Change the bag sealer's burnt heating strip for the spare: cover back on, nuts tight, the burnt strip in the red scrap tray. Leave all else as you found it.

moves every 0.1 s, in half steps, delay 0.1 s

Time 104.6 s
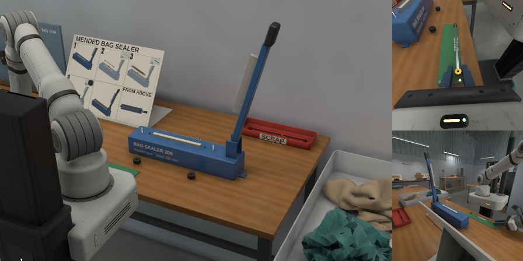C530 R393749639575553461454500411015e369633633

hold
hold
R500484500
R500456500
R508428500
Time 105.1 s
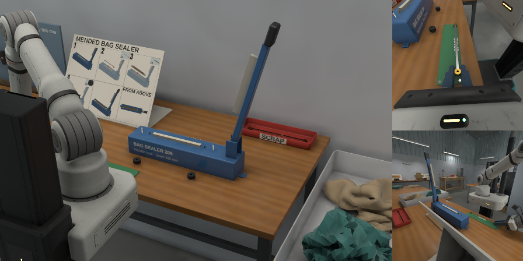C530 R393748639575553461455500411014e370630632

R524408501
R552416502
R586442504
R612470506
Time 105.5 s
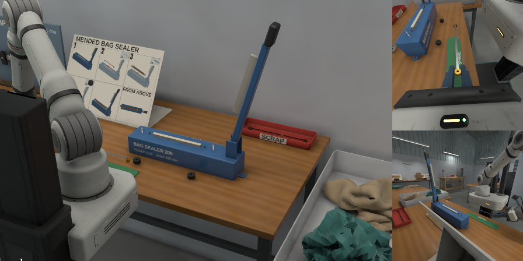C530 R400731639575554462454500411014e380616627

R621482509499500499500
R622484507
R622484507
R619486507
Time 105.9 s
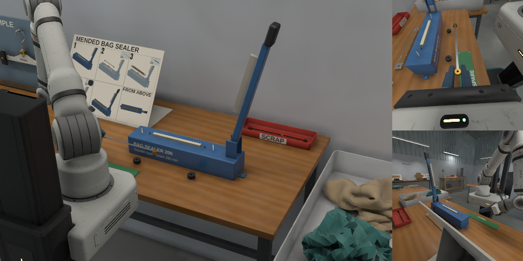C530 R424727641575553461454499411014e396611629

R616486507
R605490510
R590496515500500500500
R564506522
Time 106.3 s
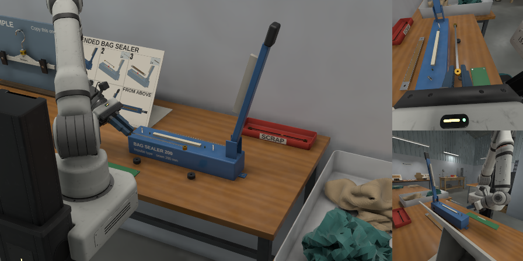C530 R447725643575553461454499411014e410609630

R539516528
R519516526
R508510515
hold
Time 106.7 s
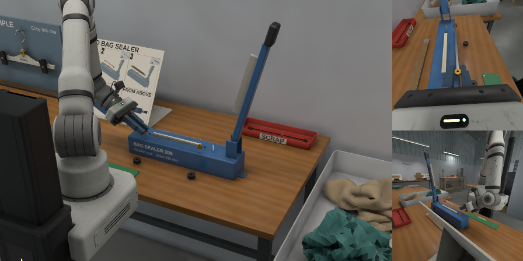C530 R454727648575553461454499411014e414612634

hold
hold
R508504518
R515506533
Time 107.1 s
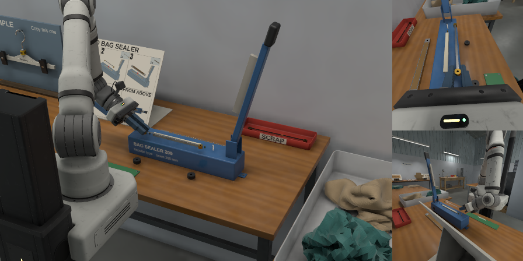C530 R455728648575553461454500411014e414612634

R520508540500498500500
R515506533
R508504518
hold
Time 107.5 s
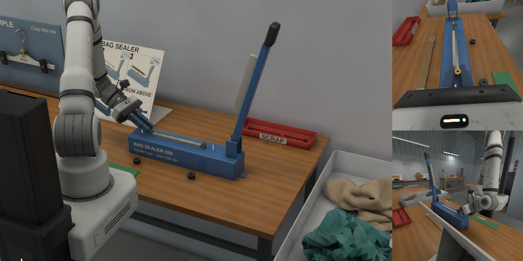C530 R458729656575553462455500411014e416615637

R500500500
hold
hold
R500502500
R500504500
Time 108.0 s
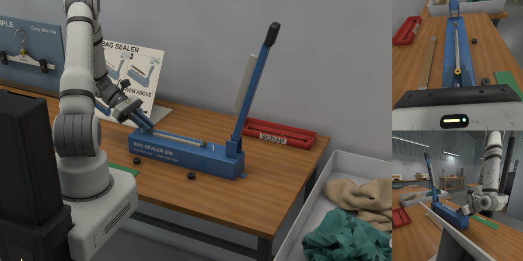C530 R458729656575553462455500411014e416615637

R500506500
R500506500
hold
R500504500
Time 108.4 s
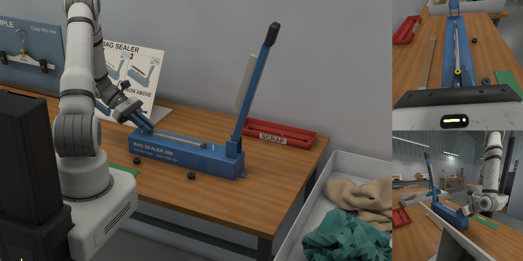C530 R458730656575553462455500411014e416616638

R501504499
R501506499
R500506500
R500508500
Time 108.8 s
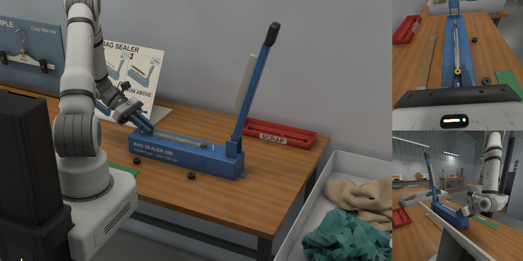C530 R458731656575553462455500411014e416617638

R500508500
R500506500
hold
hold
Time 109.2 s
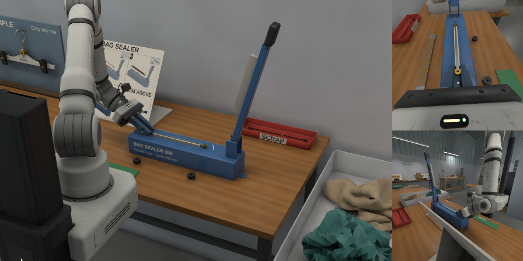C530 R458733656576553462455500411014e416618639

R500502500500500500530
hold
hold
hold
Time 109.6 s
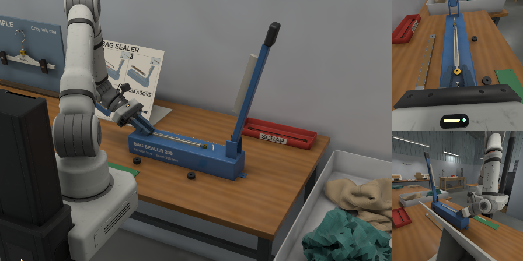C530 R458733656576553461455500411029e416618639

hold
hold
R503498500
R503478500
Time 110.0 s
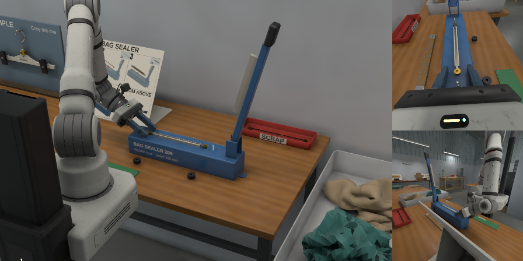C530 R458733656576553462455500411043e416618639

R506454503
R523442508
R549448515
R582472527500502503500
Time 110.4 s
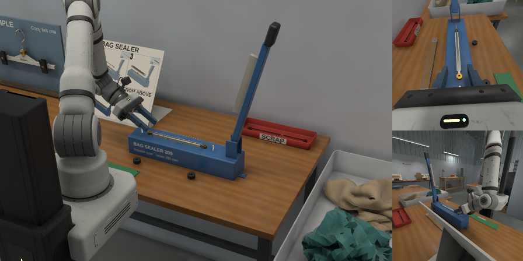C530 R461724657576553462455500411044e419612634

R602498535502502504500
R612518539502500504500
R609526539503498503500
R603534536503498503500
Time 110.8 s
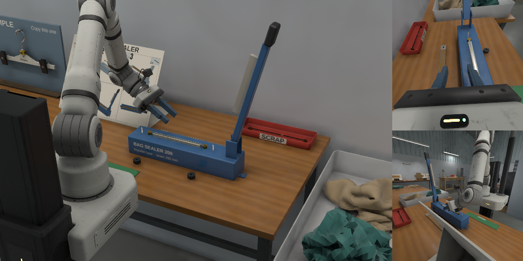C530 R481724664574556461454499411044e432615636

R593544532503500503500
R564560522
R533570512
R509568503
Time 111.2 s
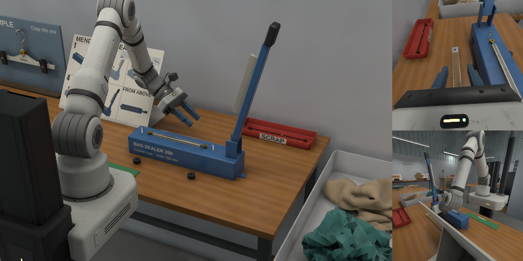C530 R497734670573557462454499411044e442626642

R500554500
R500530500
hold
hold
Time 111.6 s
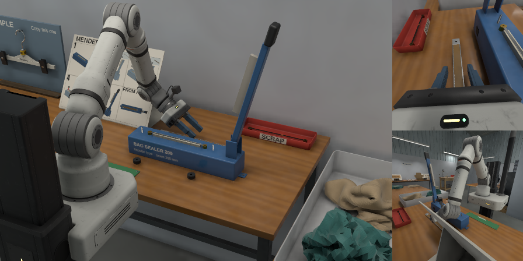C530 R498743670573557462454500411044e443631645

R499500499
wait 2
R499516501
R499532501
R499538501
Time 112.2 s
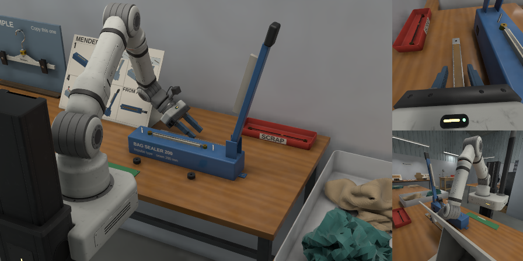C530 R497745670573557462454500411044e443633646

R499528501
R500514500501498501500
hold
hold
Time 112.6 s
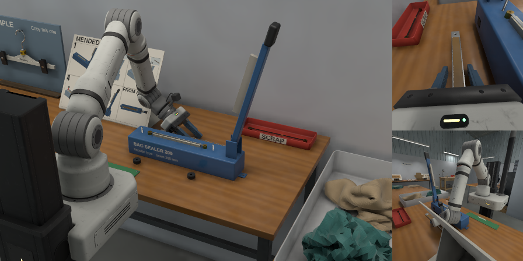C530 R497750670573558463455500411044e443636647

hold
R500500500500500500473
hold
hold
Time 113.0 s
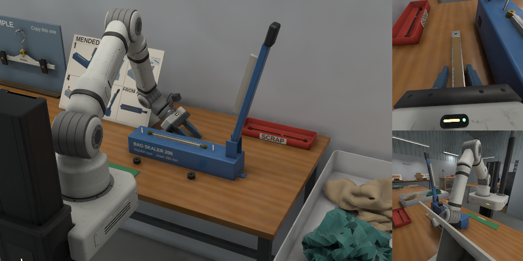C530 R497750670573558463455500411032e443636647

hold
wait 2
R500494500
R500470500
R499438499
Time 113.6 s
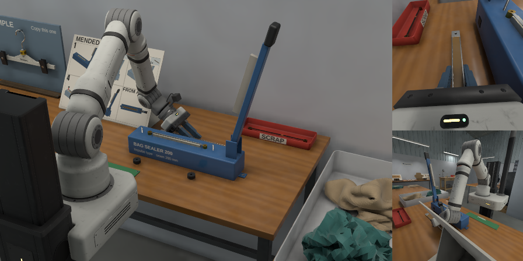C530 R497749670573558463455500411026e443634647

R493406493
R484392482
R466400457
R448420432
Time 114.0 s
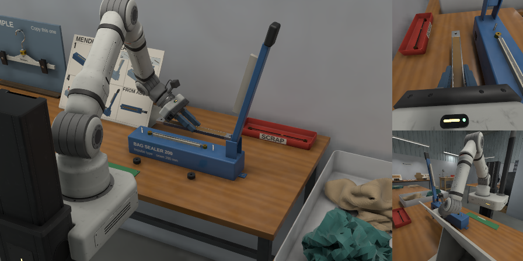C530 R495731668573558464455500411026e439618637

R436444419
R435462417
R444484426
R457504438
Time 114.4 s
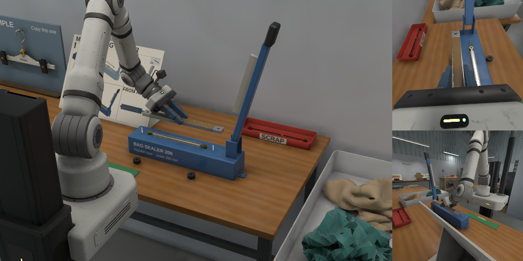C530 R483721652573558464455500411026e432606627

R480524460
R498532482
R505522494
R503508500
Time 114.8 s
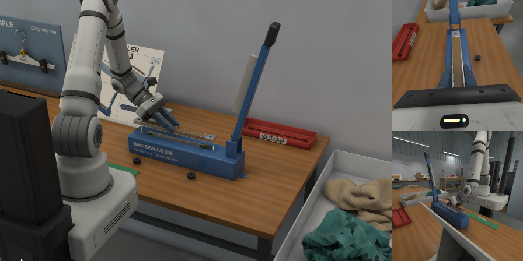C530 R480725645573558463455500411026e431607629

hold
hold
hold
R501500499
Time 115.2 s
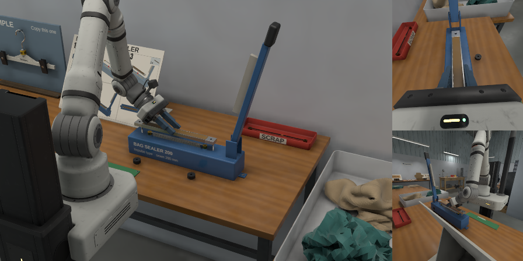C530 R480726645573558463455500411026e431607629

R506504497
R507508496
R506508497
R501506499
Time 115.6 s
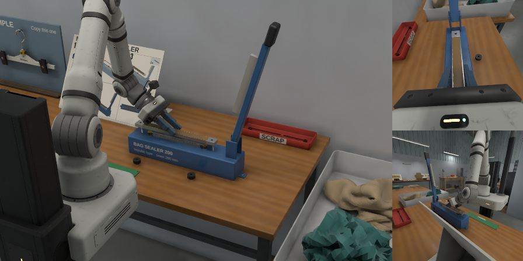C530 R481727645573558463455500411026e432608629

R501504499
R504502498
R506502497
R507504496
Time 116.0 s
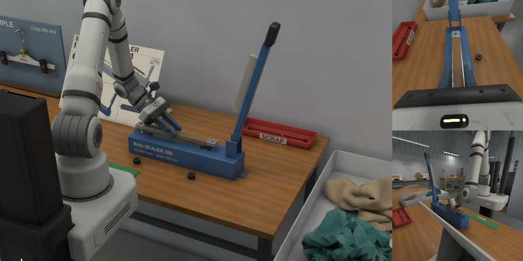C530 R482727644573558463455500411026e433609630

hold
R500502500
R500506500
R499510501
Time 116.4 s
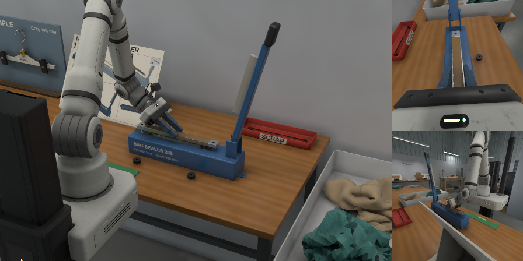C530 R482728644573558463455500411026e433609630

R497510500
R499510499
R500510500
R500512500
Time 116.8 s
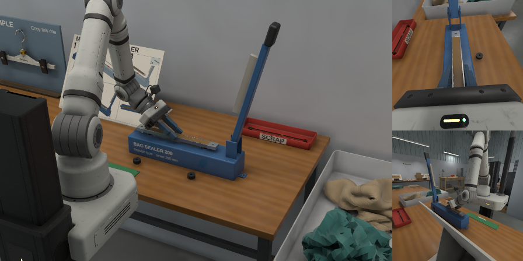C530 R482731644573558463455500411026e433611632

R500510500
R499510499
R500506500
R500504500
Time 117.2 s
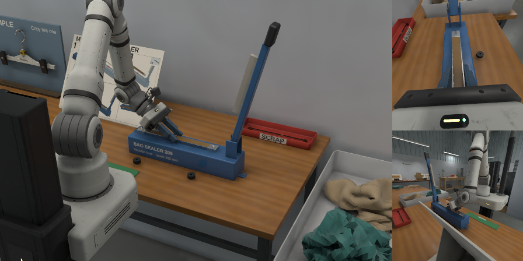C530 R482732644573558463455500411026e433612633

hold
hold
R500500500
hold
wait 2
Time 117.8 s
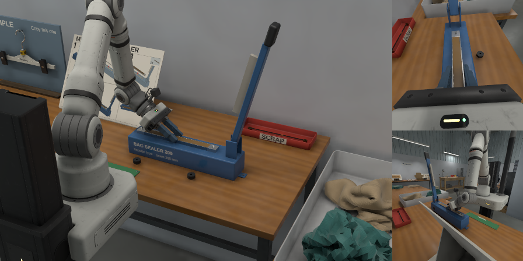C530 R482732644573557463455500411026e433612633

R500500500500500500516
hold
hold
hold
R500496500
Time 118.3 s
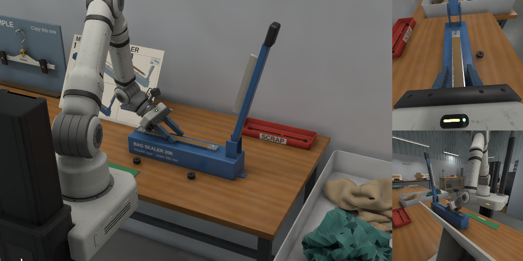C530 R482733644573557463455500411042e433612633

R500474500
R494452497501500501500
R476444494508500515500
R452454490515500528500
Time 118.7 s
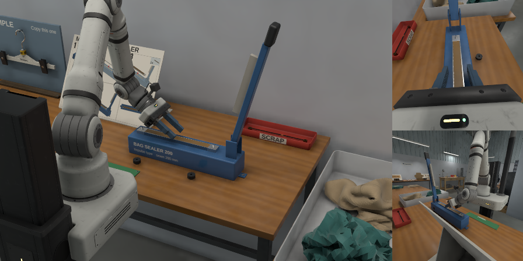C530 R480725644571561464455500411042e432606627

R436472487520500538500
R426490486520500540500
R425498487520500543500
R425500487521500545500
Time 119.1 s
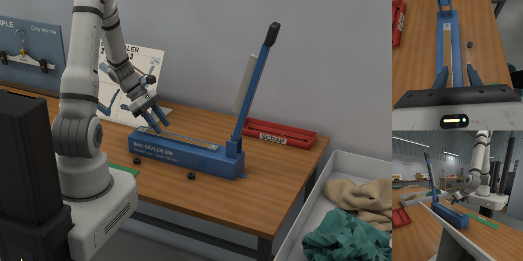C530 R466722641552581474455500410042e428594611

R423502486523502546500
R426510486523502546500
R433532490523502546500
R446556493523502543500
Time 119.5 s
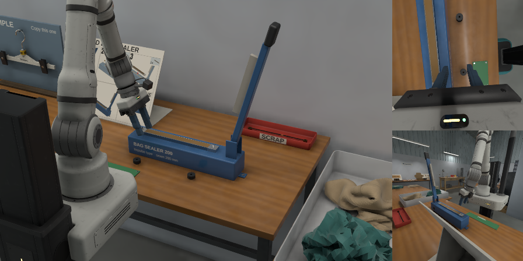C530 R452724638524596488455500411042e428588599

R465574497518502536500
R480582501514502529500
R492576503511500521500
R496560502508500515500
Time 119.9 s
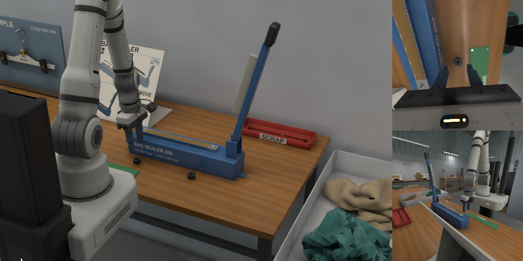C530 R447739639504600498455500411042e435594609

R497532500
R499512499
hold
hold
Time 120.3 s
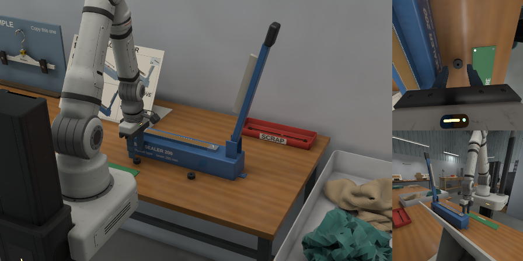C530 R446743639500600500455500411042e438596613

hold
R501518499
R500536497501502501500
R501542499
R500532500
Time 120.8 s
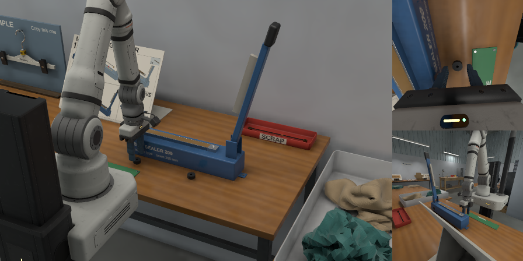C530 R447748638500600500454500411042e440600618

R499518499
hold
hold
hold
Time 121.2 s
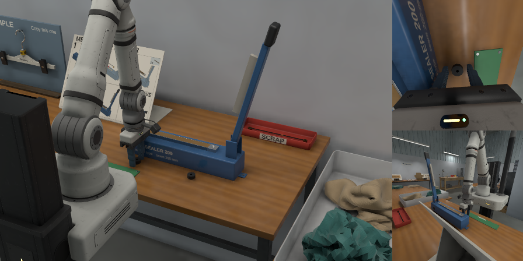C530 R447751638500600500454500411042e441602620

R500500500500500500475
hold
hold
R500498500
hold
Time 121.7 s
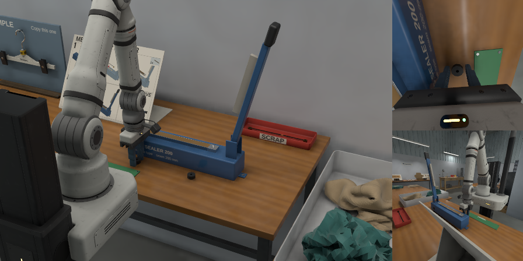C530 R447751638500600500454500411027e441602620

hold
R500484500
R500456500
R500422500500500500490
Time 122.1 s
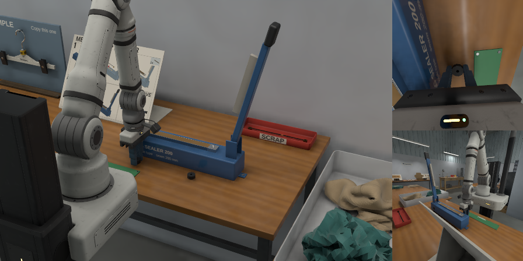C530 R447749638500600500454500411025e439599616

R500398500
R503388511
R507392531499498499500
R511418559
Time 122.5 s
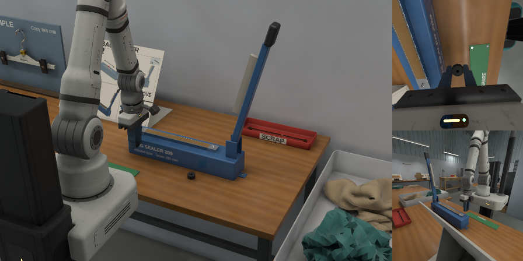C530 R447729639500600501454500411025e432587597

R513456589
R515492596
R513516583
R509526552
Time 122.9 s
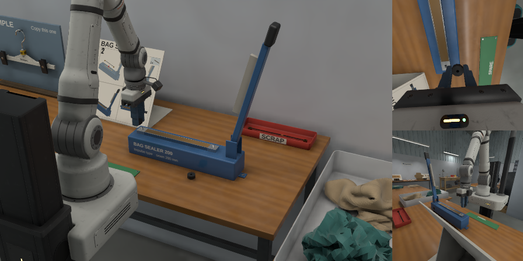C530 R449721656500600499455499411025e433590603

R504534523
R500530506
hold
hold
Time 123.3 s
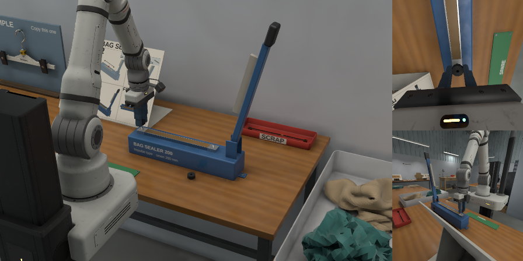C530 R450727661500600500455500411025e434593609

hold
hold
R500500500
R500504500
R500506497500502500500
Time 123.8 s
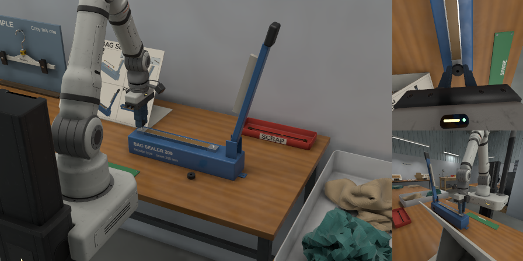C530 R450727661500600500455500411025e434594609

R501508499
R501508499
R500510500
R500508500
